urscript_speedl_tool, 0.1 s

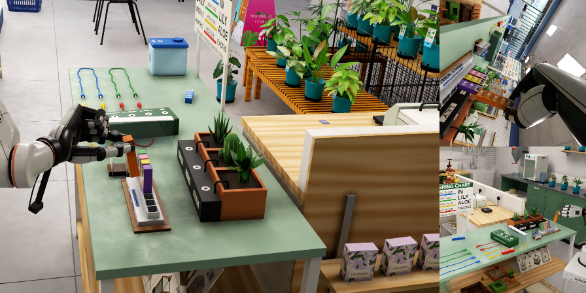R -183 571 1240, 89 15 42, -40 -14 91, 8, tips 21 46 177, 22 87 178, 10 64 89, -14 61 80, -31 59 72. Base. Camera 773, 3 41 91, 100 -7 0

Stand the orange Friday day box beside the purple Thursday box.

speedl(in_tool([0.067, -0.108, 0.064, 0.22, -0.17, 0.30]), a=5)
rq_move(255)
set_thumb([0.000, 0.000, 0.000])
set_index([0.000, 0.000, 0.000])
set_middle([0.000, 0.000, 0.000])
set_ring([0.000, 0.000, 0.000])
set_little([0.000, 0.000, 0.000])
set_base([0.000, 0.000, 0.00])
